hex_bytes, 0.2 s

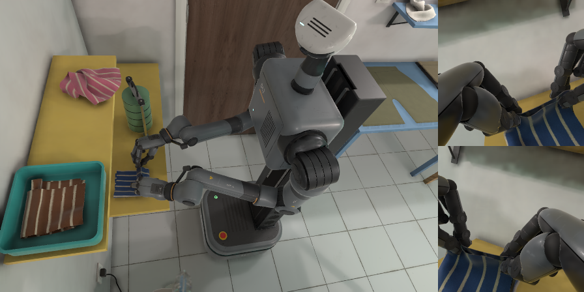R -185 932 526, -38 75 -54, -83 -53 -16, 0, tips 16 38 124, 24 51 125, 6 47 125, -14 43 56. L -169 932 443, -54 76 36, 84 52 16, 0, tips 15 -40 124, 24 -50 125, 6 -50 125, -14 -43 56. Base. Camera 1026, 11 82 56, 99 -14 0

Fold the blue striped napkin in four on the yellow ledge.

7C988586A8DB7FB86EFFF8008008008008008008008008008008008007C9772869728809791FFF800800800800800800800800800800800800800800800
